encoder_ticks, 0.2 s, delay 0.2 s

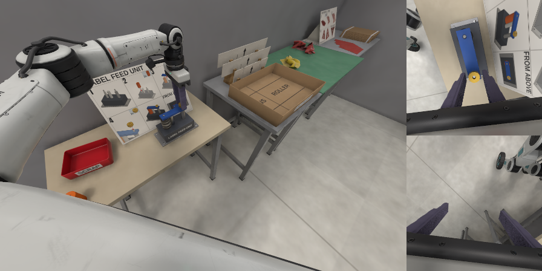R joints 148 -6 116 99 32 74 110, 334 -496 342, 0 0 -100, 0 100 0, 128. L joints 92 27 -93 55 -88 89 166, 610 241 151, 0 0 -100, 67 74 0, 41. Torso joints 382. Camera 144 19 545, 61 15 -78, 24 -97 0
3735,1976,3365,3171,2416,2893,3305,128,3090,2354,993,2672,1050,3062,3934,41,382

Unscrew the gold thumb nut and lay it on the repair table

3735,1976,3365,3171,2416,2893,3305,128,3089,2354,993,2672,1050,3062,3935,41,382
